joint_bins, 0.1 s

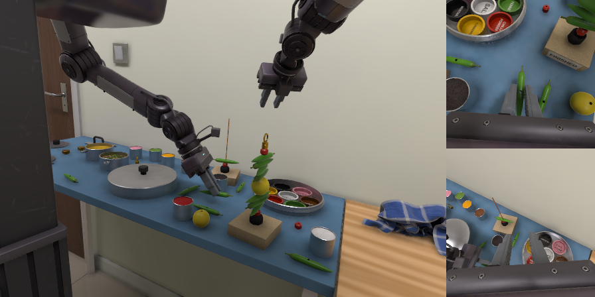R joints 31 80 -55 127 -31 -14 74, 453 -181 1121, 50 48 -72, 69 -72 0, 29. L joints 24 23 -83 87 -14 -33 37, 334 -101 867, 24 -52 -82, -91 -42 0, 13. Torso joints 945. Base. Camera -233 -510 1188, 79 55 -27, 59 -81 7

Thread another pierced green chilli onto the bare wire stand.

128 128 128 128 128 128 128 67 132 133 136 137 115 125 134 23 128 128 128 128
